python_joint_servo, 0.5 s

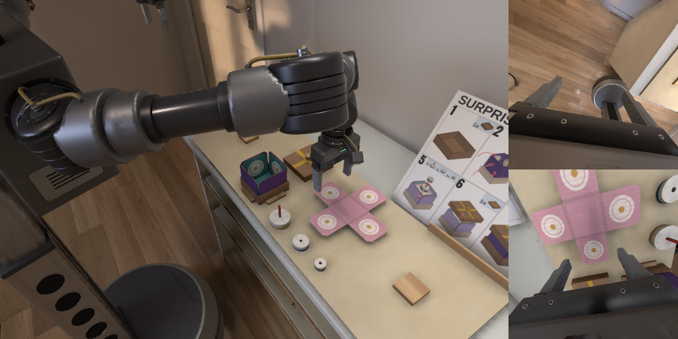R joints 104 48 -124 89 -67 10 -130, 537 -433 85, -1 1 -100, -98 18 1, 86. L joints 131 35 -135 85 -75 34 131, 565 386 296, 0 0 -100, 0 -100 0, 110. Torso joints 737. Camera 27 -799 693, 44 59 -67, 74 -66 -10
right.servo_j([1.822, 0.846, -2.160, 1.556, -1.174, 0.178, -2.267])
right.gripper.move(0.086)
left.servo_j([2.293, 0.604, -2.354, 1.479, -1.310, 0.602, 2.292])
left.gripper.move(0.110)
torso.move(0.737)

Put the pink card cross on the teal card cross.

right.servo_j([1.812, 0.847, -2.160, 1.560, -1.166, 0.167, -2.263])
left.servo_j([2.293, 0.603, -2.354, 1.478, -1.310, 0.602, 2.292])
